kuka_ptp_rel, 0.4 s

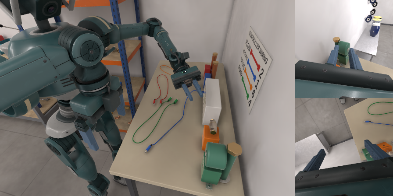R joints 116 49 -93 116 -67 97 -112, 375 -180 352, 0 0 -100, 0 100 0, 110. L joints 80 62 -97 111 -31 2 -85, 534 123 269, 60 -77 -24, -80 -54 -26, 29. Torso joints 494. Base. Camera 606 -385 663, -37 69 -62, 90 42 -8

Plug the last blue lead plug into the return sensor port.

R: PTP_REL {A1 0.13, A2 -0.04, A3 0.09, A4 -0.08, A5 0.15, A6 0.14, A7 0.01}
L: PTP_REL {A1 -4.02, A2 -6.71, A3 4.35, A4 0.19, A5 34.92, A6 -16.52, A7 6.29}
SET_torso({t1 -1.2})
